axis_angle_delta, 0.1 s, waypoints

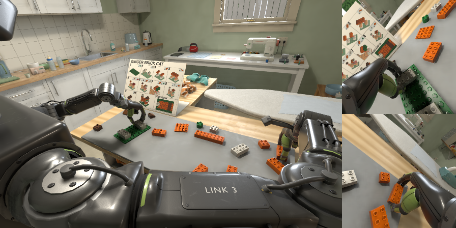R 599 -506 32, 2 1 -100, 100 5 2, 58, tips 15 12 124, 24 85 125, 6 85 125, -10 40 64, -22 39 58. L 504 125 41, 3 1 -100, -96 28 -3, 25, tips 15 -25 124, 23 -66 125, 6 -64 125, -10 -42 56, -22 -42 51. Base. Camera 0 -407 490, 72 47 -51, 52 -86 -6

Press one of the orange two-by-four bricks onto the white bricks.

right position: 0.1 0.0 1.5; rotation: -0.21 0.43 0.88 0.8; gripper: 4.3; thumb: 0.3 4.0 -1.1; index: -0.2 -2.4 -0.3; middle: -0.1 -2.2 -0.5; ring: 0.0 0.0 -0.4; little: 0.1 0.0 -0.3
left position: -0.1 0.0 -0.6; rotation: 0.00 0.05 1.00 0.9; gripper: 1.1; thumb: 0.3 -3.7 -1.5; index: -0.2 1.6 -0.5; middle: -0.1 2.1 -1.0; ring: 0.0 0.0 0.0; little: 0.0 0.0 0.0
base: 0.0 0.1 0.0
